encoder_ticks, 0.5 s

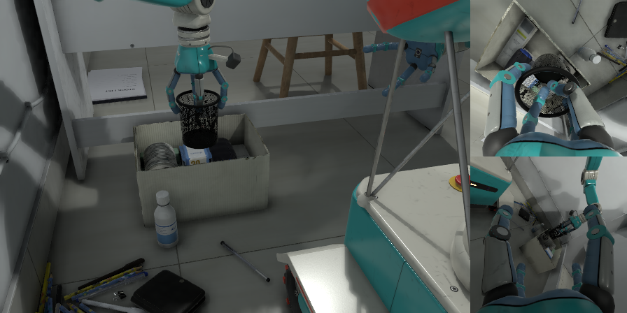R joints 55 17 -5 43 97 -101 -31, 491 -103 323, -36 93 -12, 92 37 15, 126, tips 0 -73 123, 72 0 123, 0 72 123, -72 0 123. L joints 59 55 -54 89 60 -73 44, 523 306 258, 0 -1 -100, -100 0 0, 0, tips 0 7 123, 44 0 126, 0 -7 124, -44 0 126. Torso joints 20. Camera -252 406 609, 83 -19 -52, -23 -97 -1
2672,2236,1994,2539,3147,895,1699,126,0,-73,123,72,0,123,0,72,123,-72,0,123,2722,2674,1433,3059,2733,1218,2552,0,0,7,123,44,0,126,0,-7,124,-44,0,126,20

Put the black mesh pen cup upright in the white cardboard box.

2672,2236,1994,2539,3147,894,1699,126,0,-73,123,72,0,123,0,72,123,-72,0,123,2740,2613,1418,3002,2708,1223,2556,0,0,7,123,36,0,126,0,-7,123,-37,0,126,20
